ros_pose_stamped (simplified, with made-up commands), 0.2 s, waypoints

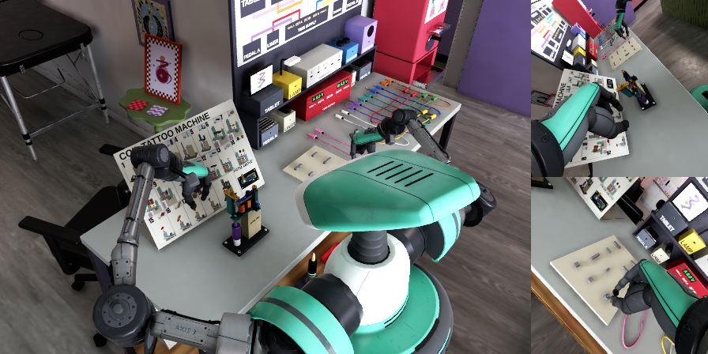R 381 -560 966, 2 4 -100, 94 33 3, 4, tips 15 32 125, 16 58 126, 7 44 66, -10 42 59, -21 40 54. L 484 36 1140, 0 0 -100, -9 100 0, 10, tips 15 -29 125, 15 -65 125, 6 -43 74, -10 -40 66, -22 -39 60. Base. Camera -223 566 1950, 51 -56 -65, -74 -67 0
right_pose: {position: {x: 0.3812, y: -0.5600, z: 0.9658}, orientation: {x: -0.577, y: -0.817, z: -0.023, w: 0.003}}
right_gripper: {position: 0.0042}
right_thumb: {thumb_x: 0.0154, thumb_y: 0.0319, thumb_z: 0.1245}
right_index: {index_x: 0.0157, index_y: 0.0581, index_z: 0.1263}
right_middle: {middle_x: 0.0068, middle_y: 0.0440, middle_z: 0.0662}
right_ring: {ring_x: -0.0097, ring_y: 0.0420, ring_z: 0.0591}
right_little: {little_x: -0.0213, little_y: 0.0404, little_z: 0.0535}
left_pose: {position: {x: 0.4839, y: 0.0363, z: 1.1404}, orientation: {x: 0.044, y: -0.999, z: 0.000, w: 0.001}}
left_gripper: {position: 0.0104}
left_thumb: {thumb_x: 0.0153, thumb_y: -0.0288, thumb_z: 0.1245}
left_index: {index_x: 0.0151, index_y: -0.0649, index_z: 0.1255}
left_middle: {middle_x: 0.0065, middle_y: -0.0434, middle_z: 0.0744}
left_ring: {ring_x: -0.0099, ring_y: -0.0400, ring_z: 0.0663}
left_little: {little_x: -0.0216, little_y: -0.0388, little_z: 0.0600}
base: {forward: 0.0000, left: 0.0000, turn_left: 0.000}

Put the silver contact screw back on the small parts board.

right_pose: {position: {x: 0.3835, y: -0.5608, z: 0.9634}, orientation: {x: -0.580, y: -0.814, z: -0.027, w: 0.002}}
right_gripper: {position: 0.0000}
right_thumb: {thumb_x: 0.0157, thumb_y: 0.0371, thumb_z: 0.1233}
right_index: {index_x: 0.0163, index_y: 0.0522, index_z: 0.1246}
right_middle: {middle_x: 0.0068, middle_y: 0.0439, middle_z: 0.0665}
right_ring: {ring_x: -0.0098, ring_y: 0.0420, ring_z: 0.0594}
right_little: {little_x: -0.0210, little_y: 0.0403, little_z: 0.0539}
left_pose: {position: {x: 0.4838, y: 0.0365, z: 1.1403}, orientation: {x: 0.044, y: -0.999, z: 0.000, w: 0.001}}
left_gripper: {position: 0.0100}
left_thumb: {thumb_x: 0.0154, thumb_y: -0.0286, thumb_z: 0.1245}
left_index: {index_x: 0.0154, index_y: -0.0642, index_z: 0.1255}
left_middle: {middle_x: 0.0064, middle_y: -0.0434, middle_z: 0.0745}
left_ring: {ring_x: -0.0099, ring_y: -0.0402, ring_z: 0.0670}
left_little: {little_x: -0.0214, little_y: -0.0388, little_z: 0.0601}
base: {forward: 0.0001, left: 0.0000, turn_left: 0.000}
